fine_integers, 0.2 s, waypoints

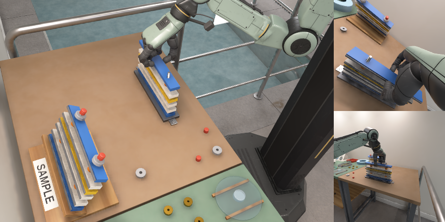R 541 -75 135, 0 0 -100, 97 24 0, 16, tips 22 31 129, 23 80 130, 8 53 76, -14 51 68. Base. Camera 733 692 812, -20 -63 -75, -98 20 9
54123,-7496,13506,-19414,-24674,75,1638,2225,3136,12877,2298,8049,13007,837,5320,7637,-1382,5081,6817,0,0,0

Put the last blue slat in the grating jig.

54111,-7493,13567,-19423,-24689,71,104,2325,3562,12716,2369,7540,12819,838,5328,7638,-1380,5084,6810,0,0,0
